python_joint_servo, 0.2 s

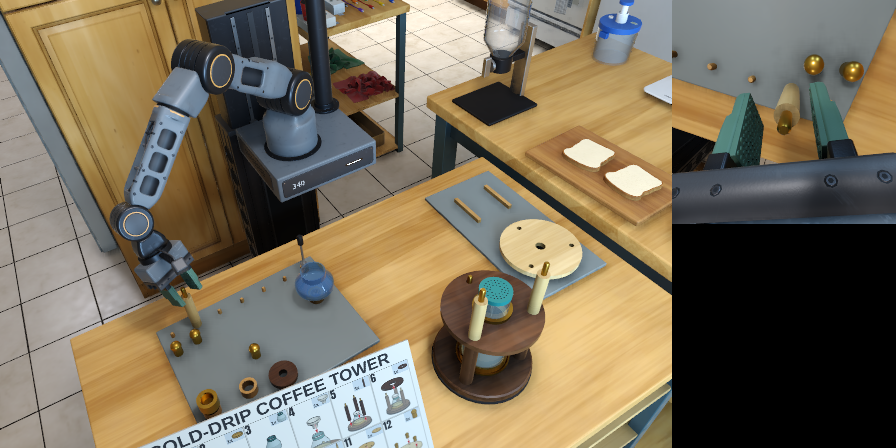R joints 59 47 82 31 54 73, 402 -424 987, 37 20 -91, 48 -88 0, 41. Torso joints 592. Base. Camera 1201 -455 1837, -65 32 -69, 50 86 -7
arm.servo_j([1.038, 0.822, 1.433, 0.545, 0.950, 1.273])
arm.gripper.move(0.041)
torso.move(0.592)
base.move(0.000, 0.000, 0.000)

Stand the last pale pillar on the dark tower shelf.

arm.servo_j([1.037, 0.874, 1.431, 0.566, 0.904, 1.239])
